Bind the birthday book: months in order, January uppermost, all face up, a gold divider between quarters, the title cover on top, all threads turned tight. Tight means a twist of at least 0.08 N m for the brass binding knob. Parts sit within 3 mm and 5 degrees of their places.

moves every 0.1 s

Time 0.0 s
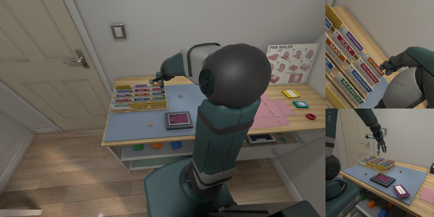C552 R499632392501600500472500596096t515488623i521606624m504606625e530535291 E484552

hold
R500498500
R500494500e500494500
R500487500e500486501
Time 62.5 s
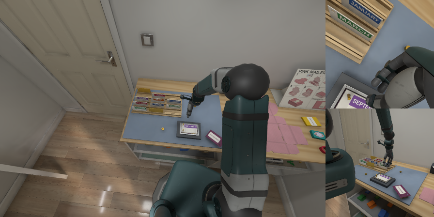C558 R542689358483585449522553582015t515532624i521562625m504562626e553561305 E526557

R450492513511490501500
R449494512512491502500
R449496512512491502500
R449498512511492503500
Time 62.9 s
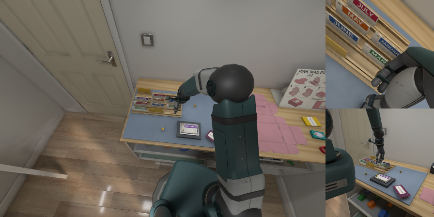C558 R521687364487592463507538592015t515532624i521562625m504562626e542559303 E526557

R449501512511492503500
R449503512511492504500
R449505513511493505500
R450508512511494505500
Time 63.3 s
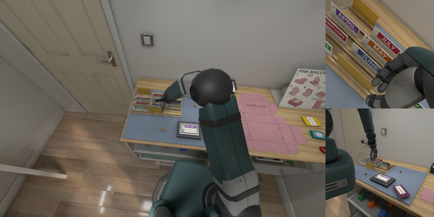C558 R499689370485596476495523597015t515532624i521562625m504562626e532563303 E526557

R450509512511494505500
R451510512510494506500
R452510512510494506500
R455510511510495506500
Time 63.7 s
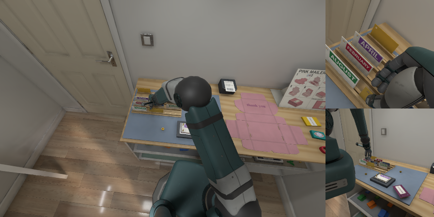C558 R477693376479597489484507598015t515532624i521562625m504562626e523570304 E526557

R463508509508496505500
R474506506505498504500
R487503503503499502500
hold
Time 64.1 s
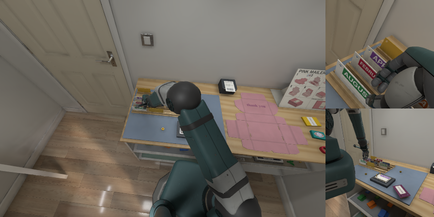C558 R468695378475597495481500598015t515532624i521562625m504562626e517576305 E526557

R500500500
R500500500
R500502500
R501510500
R501518499500501501500
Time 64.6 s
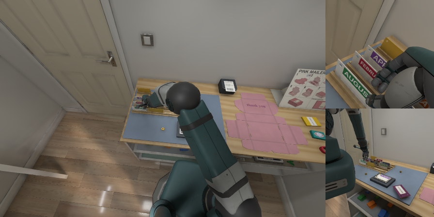C558 R468697378475597495481500598015t515532624i521562625m504562626e517578306 E526557

R501518499
R500513500
R500506500
hold
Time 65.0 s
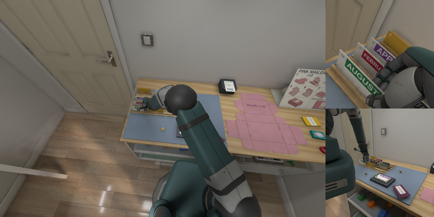C558 R468703378474597495482500598015t515532624i521562625m504562626e516582308 E526557

hold
Rt500504500i500496500m500494499
hold
Ri500496500
Rt500504500i500495500m500495500
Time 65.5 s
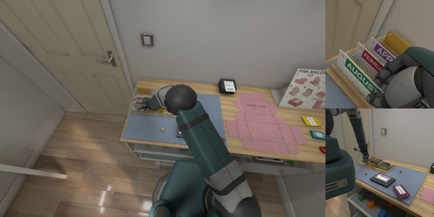C558 R468703378474597495482500598007t515535624i521559625m504556625e516582308 E526557

hold
Rt500503500i500495500m500496500
Rt500504500i500495500m500497500
Ri500499500
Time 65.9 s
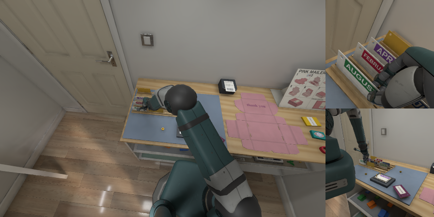C558 R468703378474597495482500598000t515538624i521555626m504552625e516582308 E526557

Rt500503499i500497499
Rt501510496i499492496m500498498
Rt501516493i499487494m500496497
Rt502517493i499487494m500495497
R500498500t501517493i499487495
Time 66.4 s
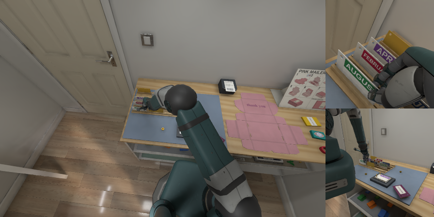C558 R468703378474597495482500598000t516540624i522554625m504550624e516582308 E526557

R500491500
R500482499
R500471499i498487494
R501464499
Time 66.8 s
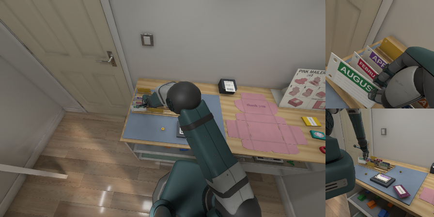C558 R468693378474596496482500598000t516541623i521552625m504551625e517576306 E526557

R508462497497501498500
R517465494493502496500
R527478491489503494500
R535493488486504493500
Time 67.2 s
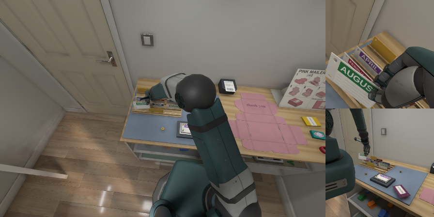C558 R477681375480597485486513598000t515541623i521552625m504551625e523565301 E526557

R538500487485505492500
R539501488484505492500
R539501487484506493500
R539501488484506493500
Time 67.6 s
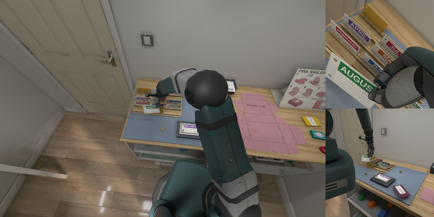C558 R494681368488593464497536593000t515541623i521552625m504551625e529562301 E526557

R540501488484506494500
R540502488484506494500
R539502488484506495500
R538502488484507495500
